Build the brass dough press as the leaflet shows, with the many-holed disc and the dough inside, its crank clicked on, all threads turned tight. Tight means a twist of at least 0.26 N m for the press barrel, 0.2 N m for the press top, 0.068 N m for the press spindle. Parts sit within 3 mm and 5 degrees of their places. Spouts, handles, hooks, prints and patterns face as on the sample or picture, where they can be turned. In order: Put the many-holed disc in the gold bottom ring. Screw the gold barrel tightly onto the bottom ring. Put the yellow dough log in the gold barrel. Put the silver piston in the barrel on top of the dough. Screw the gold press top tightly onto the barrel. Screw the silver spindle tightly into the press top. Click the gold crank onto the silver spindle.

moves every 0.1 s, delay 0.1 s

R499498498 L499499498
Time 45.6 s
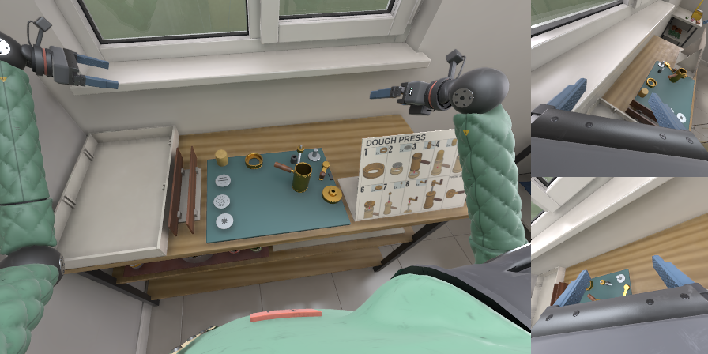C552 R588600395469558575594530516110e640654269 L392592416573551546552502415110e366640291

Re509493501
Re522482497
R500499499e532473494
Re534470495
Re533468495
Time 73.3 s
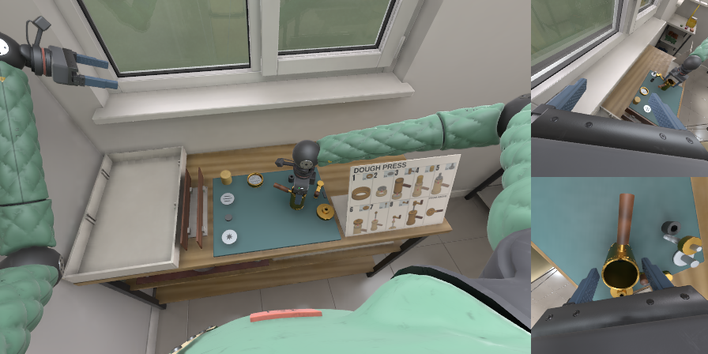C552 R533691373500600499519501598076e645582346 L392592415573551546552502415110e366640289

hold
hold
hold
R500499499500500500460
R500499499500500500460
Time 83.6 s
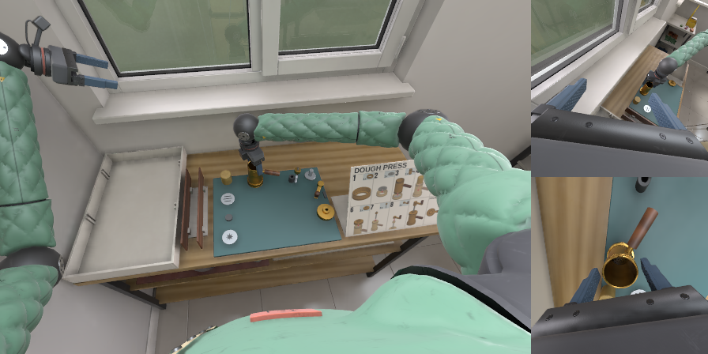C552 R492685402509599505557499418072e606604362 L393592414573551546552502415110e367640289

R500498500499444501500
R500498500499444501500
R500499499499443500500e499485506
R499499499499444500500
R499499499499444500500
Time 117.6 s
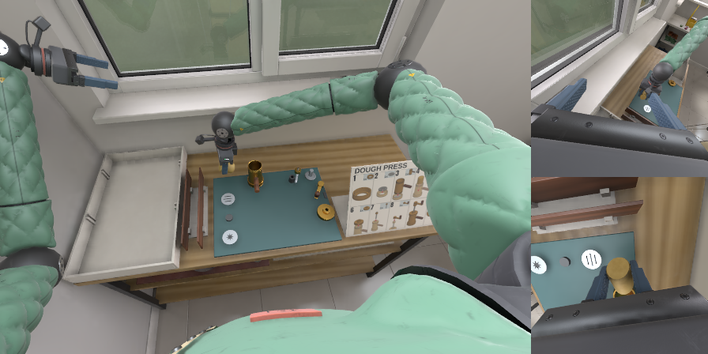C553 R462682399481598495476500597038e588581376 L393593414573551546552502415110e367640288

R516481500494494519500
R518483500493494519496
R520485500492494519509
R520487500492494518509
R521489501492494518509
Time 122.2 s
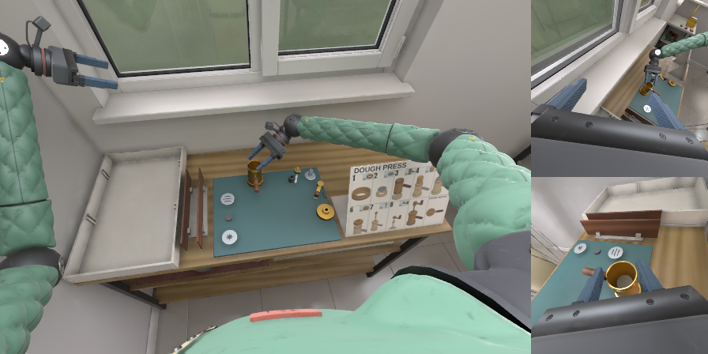C552 R490679401426549454448500585057e624610350 L393592414573551546552502415110e366640289

R503490499503500496500
R508482500505500493500
R520481502507500489500
R533487502509499486500e515469506
R541495503510499485500e516470504
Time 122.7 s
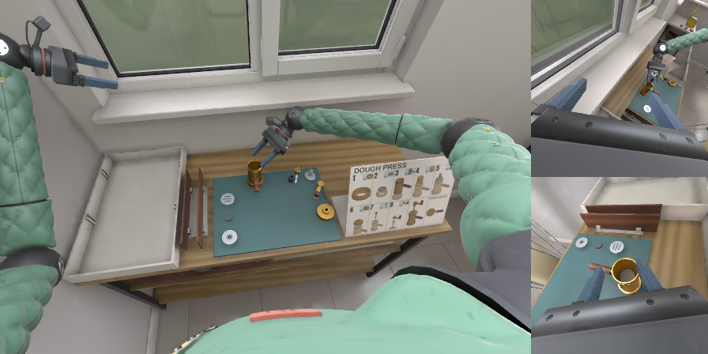C553 R494674402431558457448500585057e628602351 L393593414573551546552502415110e366640289

R543502504509499485497e514476501
R544506504510499485496e513479499
R543507504510499484500
R542508504510500485497
R543508504510500485500
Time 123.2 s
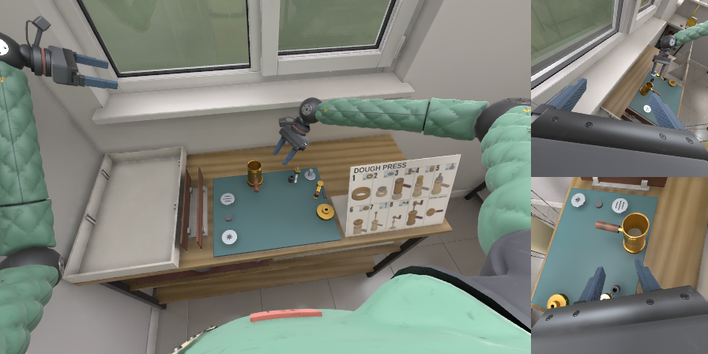C552 R518676404453583470446500584049e639588349 L392592415573551546552502415110e366640289

R543507504510499485497
R543508504510499484500
R542510504510499484497
R539514504510499485500e502492501
R536521504510499484497
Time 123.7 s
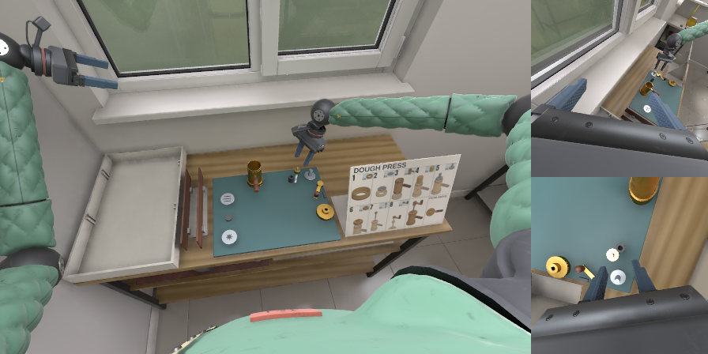C552 R538681406475595484446500584044e647580345 L392592415573551546552502415110e366640289

R528526504510500485500
R517526502509500487497
R509522501507500490500
R502512499504499494497
R500504498
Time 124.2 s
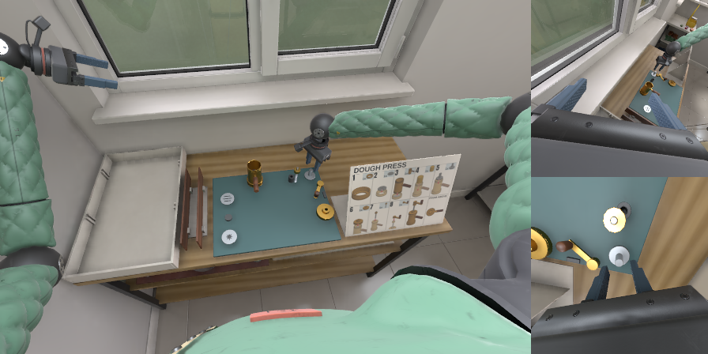C552 R551694408499600499445500584034e646580345 L392592415573551546552502415110e366640289

hold
hold
R499501498
R500504498
R500505498
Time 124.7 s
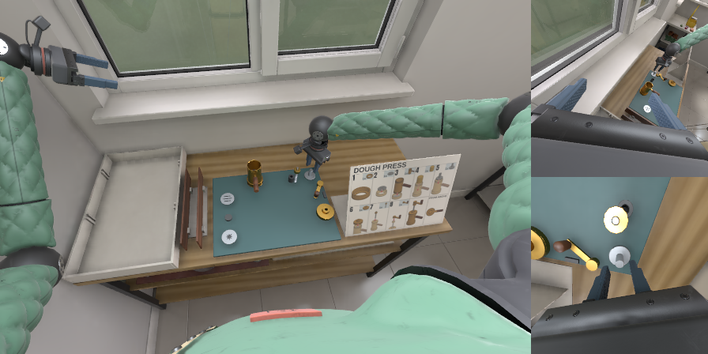C552 R551695408500600500445500583035e646581346 L392592415573551546552502415110e366640289

R500505499
R499507499
R499509499
R500506499
R500502498
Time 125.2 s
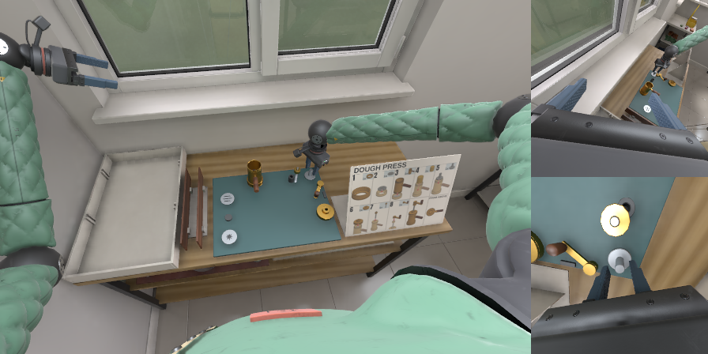C552 R551699408500600500445500583035e644583346 L392592415573551546552502415110e366640289

R500500498
R499499498500501500465
hold
R499498499500500500500
hold
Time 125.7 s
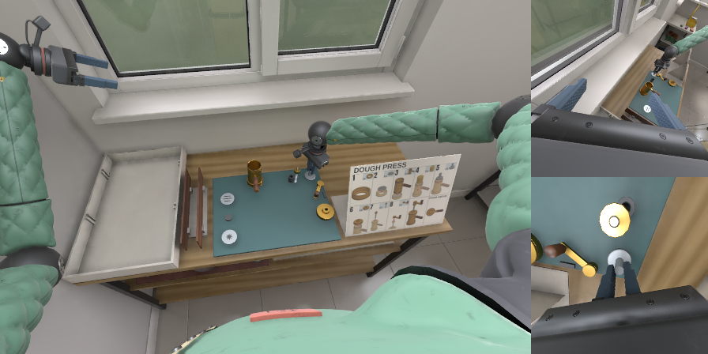C552 R551700408500600500445500584015e644583346 L392592415573551546552502415110e366640289

R500497499
R500488499
R500476499500499500500
R499462499500498500500
R498452499500497500500e504481502
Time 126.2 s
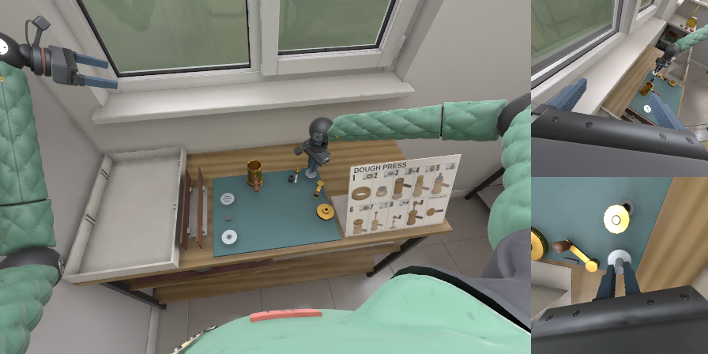C553 R552695407500600500444500583015e646581345 L392592415573551546552502415110e366640289

R495447498500497500500e503479503
R489449498500497500500
R477455498500497500500
R465463497500497500500
R455477495500497500500
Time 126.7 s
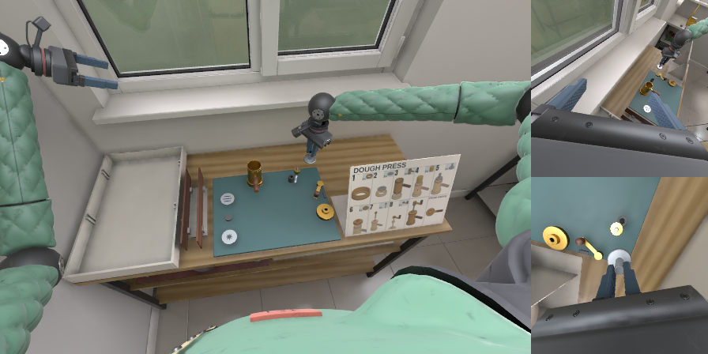C552 R545670408500600500440500580015e648572346 L392592415573551546552502415110e366640289

R449486495500497500500e463504529
R447492494500496500500e458507530
R447494494500496500500e456507529
R447496494500497500500
R447497494501497500500
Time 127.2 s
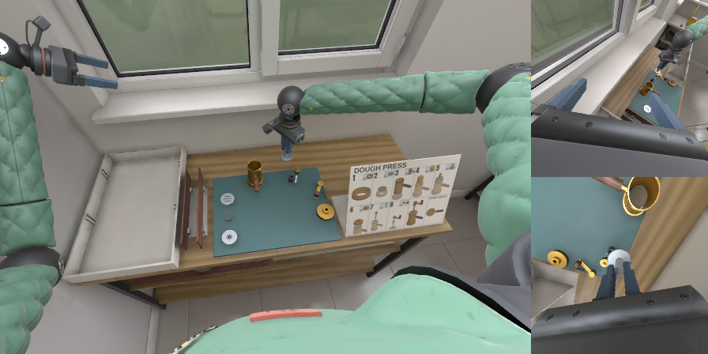C553 R522665406500600500435500576015e634573357 L392592415573551546552502415110e366640289

R450500494501497500500
R455503494500497500500
R467507496
R480509497
R492507498501499501500
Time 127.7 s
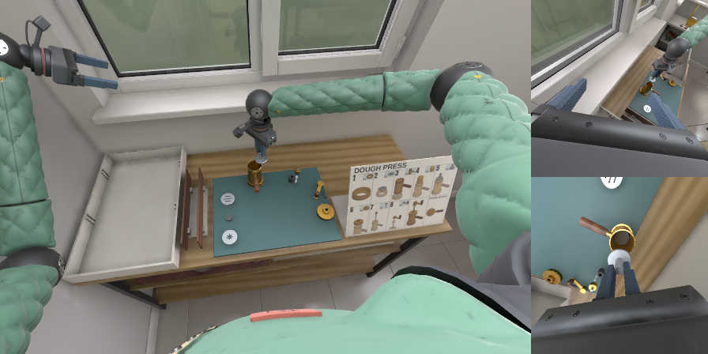C553 R498667404501600500432501573015e615577368 L393593414573551546552502415110e367640289

R497503499
hold
hold
hold
hold
hold
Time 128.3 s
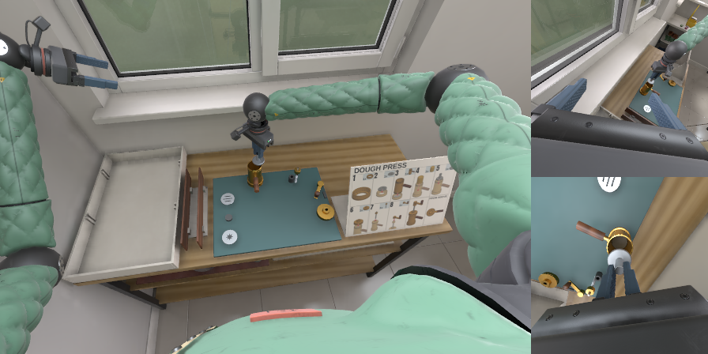C552 R496669404500600500431499573015e613579368 L393592414573551546552502415110e366640289

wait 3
R495501495
R490504492
R489505492
R493504495
R497504497
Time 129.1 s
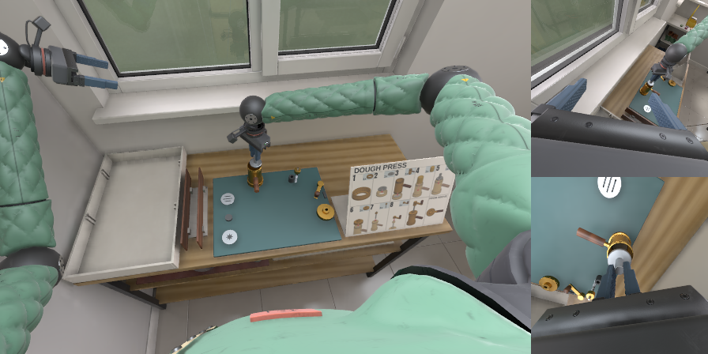C552 R493671403500600500431499573015e610580369 L393592414573551546552502415110e366640289

R500504498
R501503499
R501503499e491502503
R501504499
R500505499
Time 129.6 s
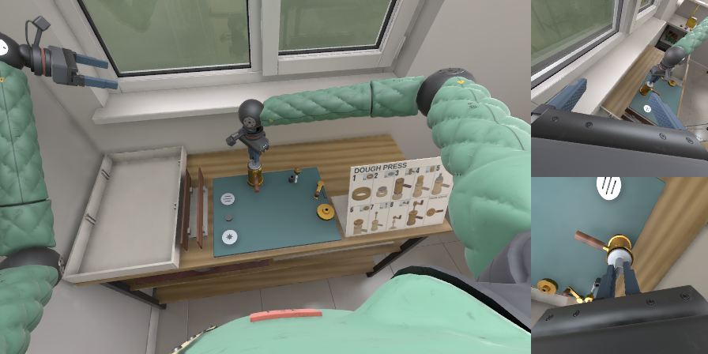C553 R492674402500600500431500573015e609581369 L393592414573551546552502415110e366640289

hold
hold
hold
R501508499
R501517499
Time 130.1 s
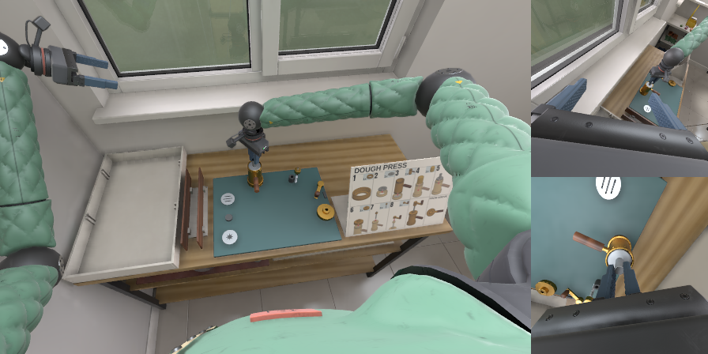C553 R492675402500600501431499573015e609582369 L393592414573551546552502415110e367640289

R501523499
R501520500500500500500
R501514499
R500507499500500500510
R500501499500500500506
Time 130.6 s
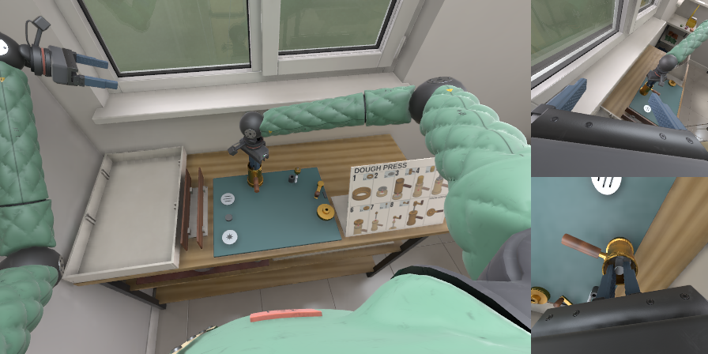C553 R492686402500600500431500573015e607587369 L393592414573551546552502415110e367640289

hold
hold
R500497499
R500486499
R503475498500502500500
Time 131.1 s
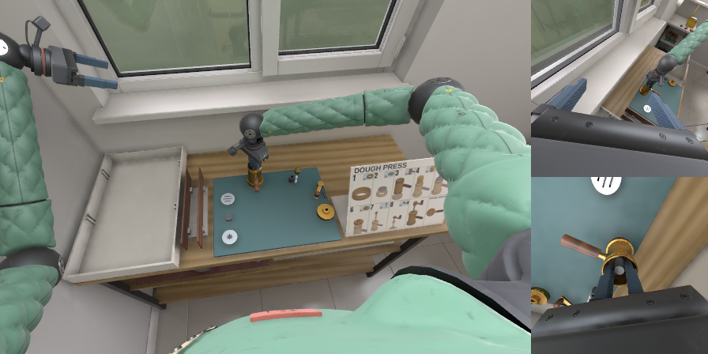C552 R492685402500600500431500573021e607587369 L393592414573551546552502415110e367640289

R514471492501506499500
R527478484501509499500
R540491478501510499500
R548503474501511498500
R552511471501512498500e537500480
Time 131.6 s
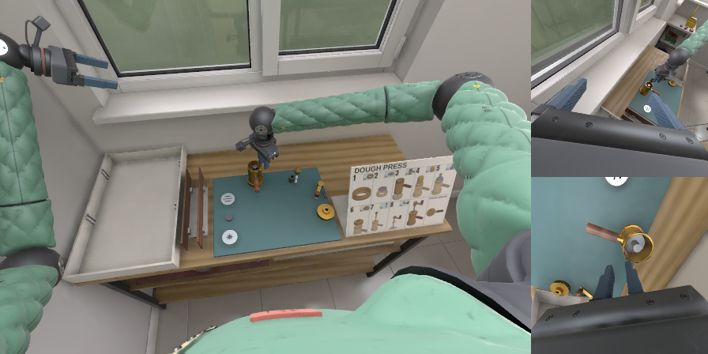C553 R504676395502600501441500581021e618582365 L393592414573551546552502415110e367640289

R550513472501512498526
R550513473501511498500
R550513471500511498500
R550512471500511498500
R549512471501511498500
